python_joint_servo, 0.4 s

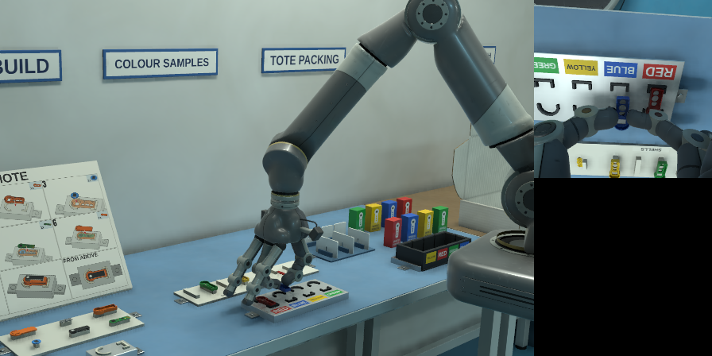R joints -17 28 8 115 -18 42 -61, 505 199 43, 1 0 -100, 18 98 0, 9, tips 0 -18 158, 30 116 163, 0 15 160, -30 116 164. Torso joints 701. Camera -378 1419 605, 59 -78 -21, -79 -61 3
arm.servo_j([-0.305, 0.493, 0.137, 2.009, -0.307, 0.736, -1.061])
arm.gripper.move(0.009)
arm.move_thumb(0.000, -0.018, 0.158)
arm.move_index(0.030, 0.116, 0.163)
arm.move_middle(0.000, 0.015, 0.160)
arm.move_ring(-0.030, 0.116, 0.164)
torso.move(0.701)

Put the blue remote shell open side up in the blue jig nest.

arm.servo_j([-0.304, 0.491, 0.137, 2.034, -0.303, 0.715, -1.054])
arm.gripper.move(0.006)
arm.move_thumb(0.000, -0.016, 0.157)
arm.move_index(0.030, 0.116, 0.164)
arm.move_middle(0.000, 0.013, 0.159)
